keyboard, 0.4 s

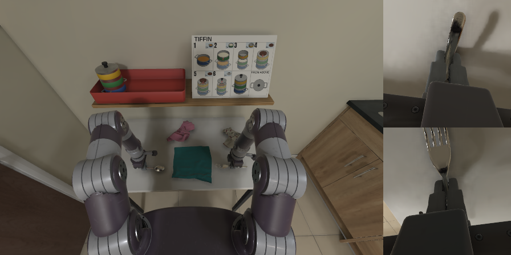R 248 798 402, 1 100 0, 0 0 100, 7. L -288 806 398, 0 100 -2, 0 2 100, 9. Base. Head 0 48. Camera 833, 0 74 67, 100 0 0

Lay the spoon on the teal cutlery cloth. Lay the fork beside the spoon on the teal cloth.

R> a75 r2 w14 x7 L> d9 r6 w5 x9
